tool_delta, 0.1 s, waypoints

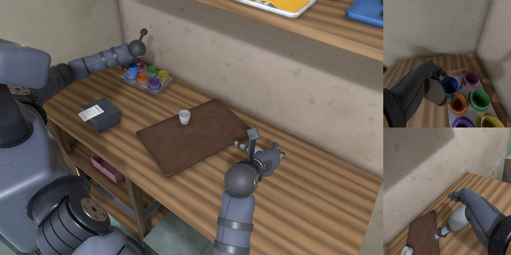R 207 596 517, -11 47 88, 99 14 6, 96, tips 15 -12 123, 21 106 124, 4 106 125, -13 107 122, -28 104 102. L -264 746 1148, 18 88 44, 93 -1 -35, 31, tips 15 -14 124, 15 -77 126, 6 -44 72, -10 -40 64, -21 -39 58. Base. Camera 863, 2 71 70, 100 -3 0

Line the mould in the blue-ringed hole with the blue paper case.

R500501499 L519472510510501482498t500499500i500502500m500500501r500500501l499500501 B500500500
